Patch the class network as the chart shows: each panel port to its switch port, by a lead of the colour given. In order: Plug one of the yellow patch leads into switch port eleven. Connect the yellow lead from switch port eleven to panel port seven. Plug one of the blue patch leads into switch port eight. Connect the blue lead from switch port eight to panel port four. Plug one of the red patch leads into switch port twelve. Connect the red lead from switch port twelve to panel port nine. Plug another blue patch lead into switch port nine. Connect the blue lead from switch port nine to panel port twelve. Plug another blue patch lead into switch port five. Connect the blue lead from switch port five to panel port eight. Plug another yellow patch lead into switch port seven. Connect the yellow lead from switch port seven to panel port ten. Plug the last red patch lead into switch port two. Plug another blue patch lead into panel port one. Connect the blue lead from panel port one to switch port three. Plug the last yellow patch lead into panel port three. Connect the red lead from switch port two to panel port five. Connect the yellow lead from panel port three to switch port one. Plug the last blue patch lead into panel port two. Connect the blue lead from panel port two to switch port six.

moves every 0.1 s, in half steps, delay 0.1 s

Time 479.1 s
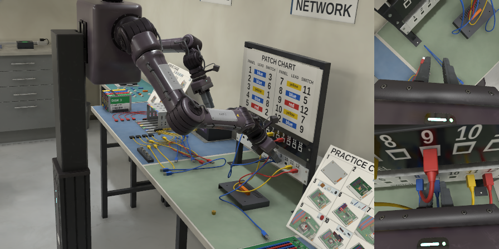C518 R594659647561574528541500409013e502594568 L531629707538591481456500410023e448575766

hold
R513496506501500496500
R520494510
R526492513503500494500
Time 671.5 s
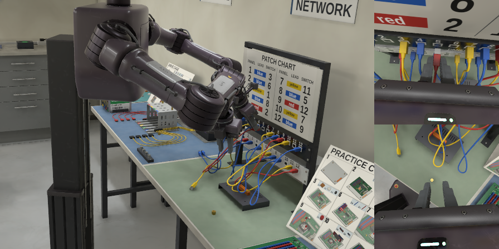C518 R539634601516593533590500457023e510569506 L575638676552582523541500409013e491559717

hold
hold
L500500500
L501500501
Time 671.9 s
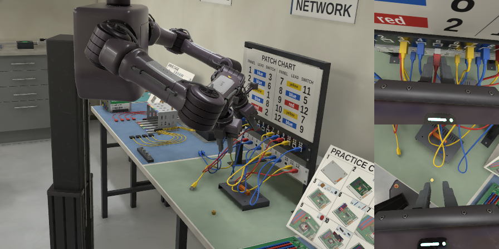C518 R539634602516593533590500457023e510569507 L575639676552582523541500409013e491559717

L504500501500500503500
L509500502
L510498504
L510496504
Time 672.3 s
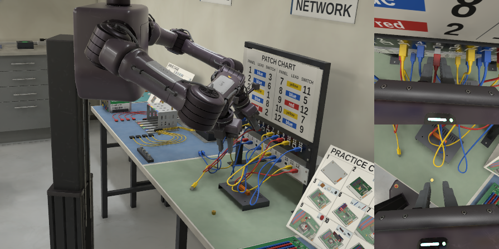C518 R539634602516593533590500457023e510569507 L577639677551583523540500409013e492559716

L512496505
L516498506500498497500
hold
hold
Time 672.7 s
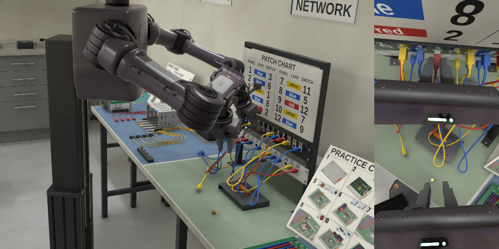C518 R539634601516593533590500457023e510569507 L579639677551583523541500409013e493559716

hold
hold
hold
hold
L513496506
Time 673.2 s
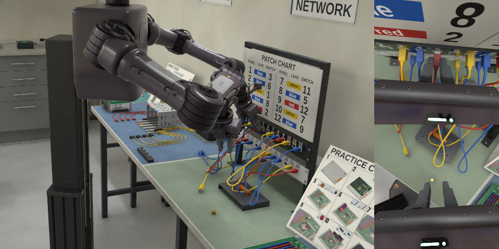C518 R539634601516593533590500457023e510569507 L579639677551583523541500409013e493559716

L520494510501500496500
L526492513503500494500
L527490511504498493500e508494500
L527490511502498491500
